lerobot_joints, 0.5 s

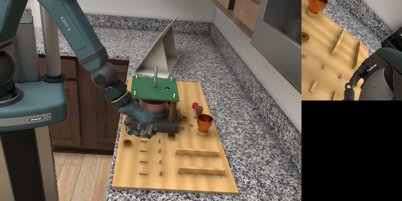R joints -59 17 130 -4 0, 292 416 1012, 1 0 -100, 51 86 1, 2, tips 18 34 106, 18 59 108, 7 43 65. Torso joints 700. Base. Camera 980 180 1556, -82 31 -49, 31 95 8
{"j1.pos": -59.0, "j2.pos": 17.4, "j3.pos": 129.6, "j4.pos": -4.4, "j5.pos": -0.5, "grip.pos": 2, "thumb_x.pos": 17.6, "thumb_y.pos": 33.9, "thumb_z.pos": 106.3, "index_x.pos": 18.2, "index_y.pos": 59.1, "index_z.pos": 107.5, "middle_x.pos": 6.7, "middle_y.pos": 43.3, "middle_z.pos": 64.6, "t1.pos": 699.9, "forward.pos": 0.0, "left.pos": 0.0, "turn_left.pos": 0.0}

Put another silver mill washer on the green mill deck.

{"j1.pos": -71.7, "j2.pos": 4.7, "j3.pos": 131.7, "j4.pos": 6.5, "j5.pos": 0.0, "grip.pos": 0, "thumb_x.pos": 18.5, "thumb_y.pos": 36.2, "thumb_z.pos": 104.7, "index_x.pos": 18.9, "index_y.pos": 56.4, "index_z.pos": 106.5, "middle_x.pos": 6.7, "middle_y.pos": 43.3, "middle_z.pos": 65.4, "t1.pos": 699.9, "forward.pos": 0.0, "left.pos": 0.0, "turn_left.pos": 0.0}
